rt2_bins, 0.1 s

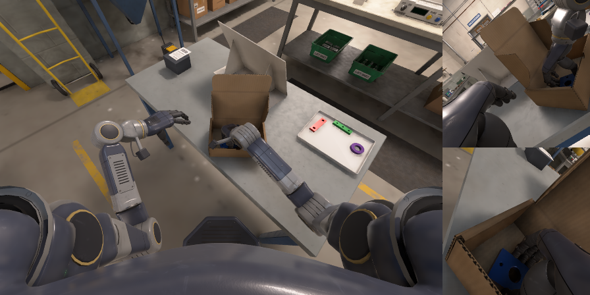R 486 -28 818, 0 0 -100, 95 32 0, 47, tips 15 14 125, 21 76 126, 4 76 125, -12 75 122, -27 72 109. L 464 169 932, 26 -27 -93, -64 67 -38, 96, tips 15 12 123, 21 -104 125, 4 -106 125, -12 -106 121, -28 -105 102. Base. Head 0 60. Camera 99 0 1454, 49 0 -87, 0 -100 0

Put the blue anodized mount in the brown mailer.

0 128 128 128 128 128 128 120 128 127 128 128 129 128 128 129 128 128 129 128 128 130 128 128 128 128 128 128 128 0 128 128 128 128 128 128 128 128 128 128 128 128 128 128 128 128 128 128 128 128
